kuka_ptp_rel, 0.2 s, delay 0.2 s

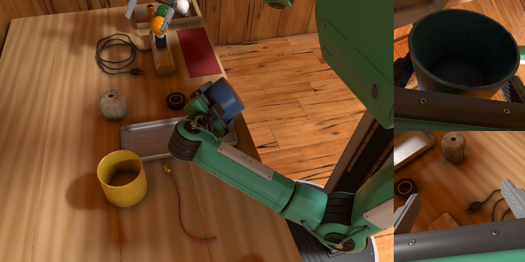R joints -18 46 37 109 91 -78 120, 463 -514 193, 57 53 -63, 76 -64 14, 110. L joints 15 -6 -41 89 -101 93 62, 327 -202 104, -64 -72 -29, 43 -64 64, 106. Torso joints 757. Camera 561 398 737, -17 -62 -76, -96 28 -1

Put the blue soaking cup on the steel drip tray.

L: GRIP(77.0)
